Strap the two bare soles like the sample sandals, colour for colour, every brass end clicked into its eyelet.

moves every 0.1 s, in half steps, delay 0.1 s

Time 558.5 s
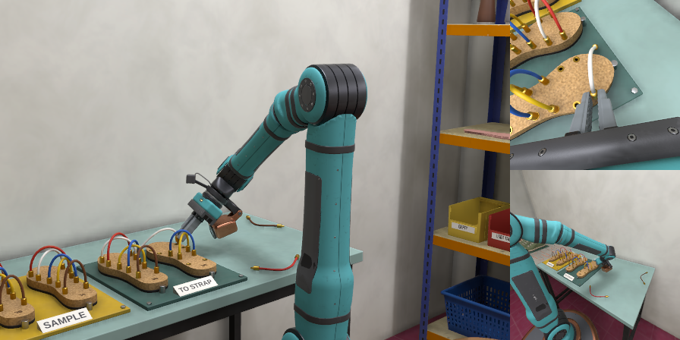C512 R450643697435572475459495591010

R497524497
R497526497
R497528497
R497530497
hold
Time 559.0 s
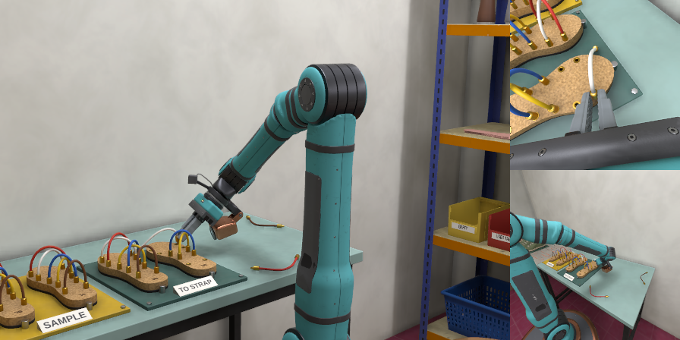C512 R450643697434570474459494591010

R497532497
R495534496
R495536496
hold
R495538496
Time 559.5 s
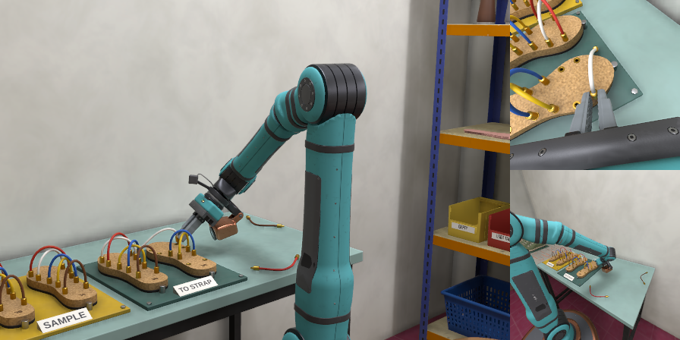C512 R450643697433569474459494591010

hold
hold
R497526497
R497516497
R497512497
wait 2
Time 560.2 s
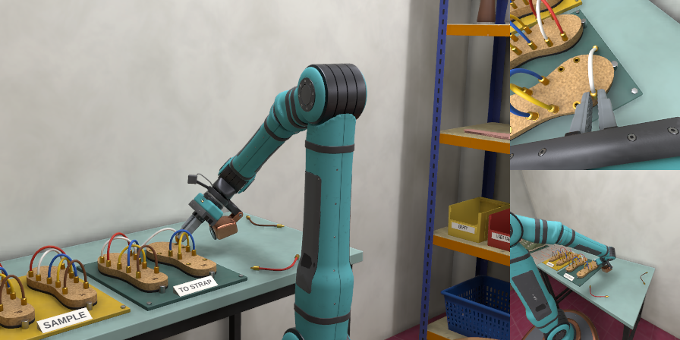C512 R450643697435571475459495591010

hold
R499506497
R499500497
R499492497
R499486497
R501478498
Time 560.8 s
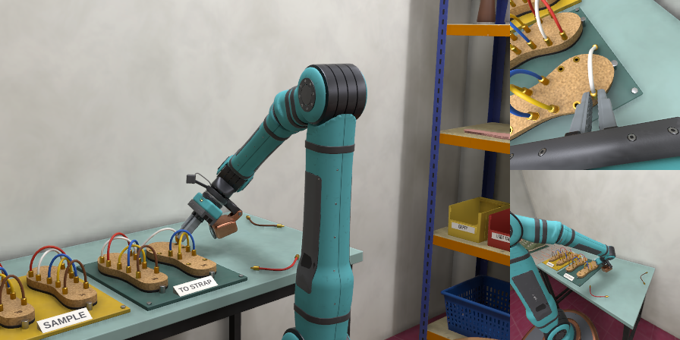C512 R450643697436573475459495591010

R503476499
hold
R503494499
hold
hold
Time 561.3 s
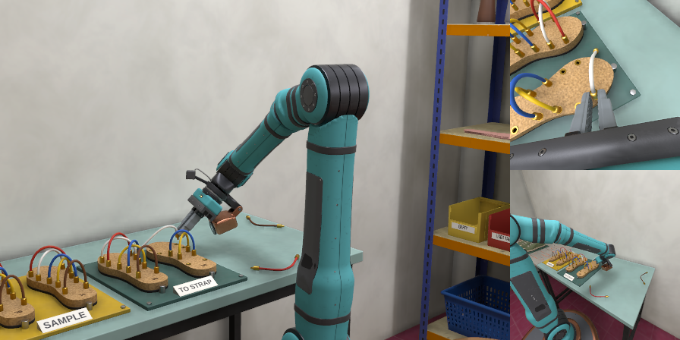C512 R450641697436573475459495591010

hold
R499504497498500499500
R499508497
R499512497
R501512498
R501514498
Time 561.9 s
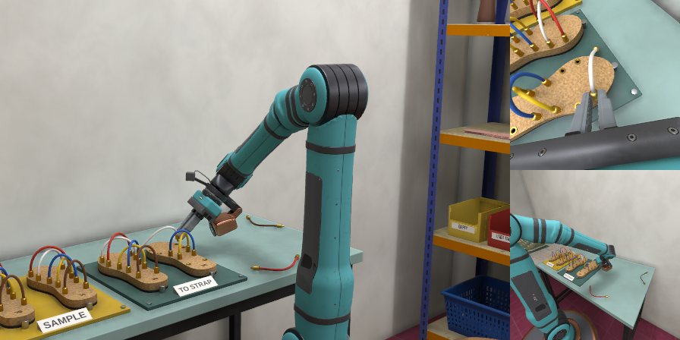C512 R450642697436573474459496591010

R499516497
R499518497
R497520497
R497524497
hold
